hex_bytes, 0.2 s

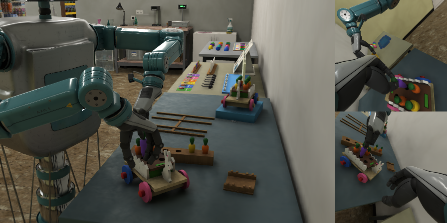R -64 360 709, 0 100 1, 81 -1 58, 30, tips 15 25 124, 24 69 125, 6 69 125. L -73 379 925, 1 100 -3, 23 3 97, 4, tips 15 -33 124, 16 -60 125, 7 -45 62. Base. Camera 1403, 0 32 95, 100 0 0

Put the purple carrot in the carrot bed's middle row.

800800800800800800B0A8008008008008008008008008007F9806849800800800FFF800800800800800800800800800800800800
